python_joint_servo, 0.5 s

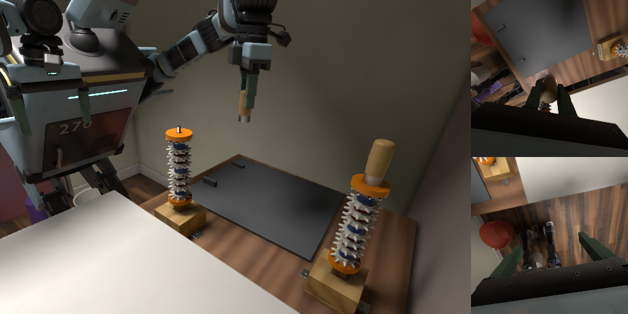R joints 147 45 -74 138 -54 98 -82, 291 -163 1007, 0 0 -100, 0 -100 0, 110. L joints 154 10 -104 54 -61 101 94, 607 98 1075, 0 -1 -100, 78 -62 1, 28. Torso joints 311. Base. Camera 903 -399 1208, -48 76 -43, 83 56 7
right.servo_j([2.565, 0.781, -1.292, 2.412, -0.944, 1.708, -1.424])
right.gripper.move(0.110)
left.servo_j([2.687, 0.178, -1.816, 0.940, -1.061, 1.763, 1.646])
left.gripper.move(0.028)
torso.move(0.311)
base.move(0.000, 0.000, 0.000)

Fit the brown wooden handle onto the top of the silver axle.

right.servo_j([2.562, 0.782, -1.294, 2.415, -0.948, 1.706, -1.423])
left.servo_j([2.802, 0.002, -1.810, 0.905, -0.912, 1.796, 2.142])
left.gripper.move(0.000)
torso.move(0.313)
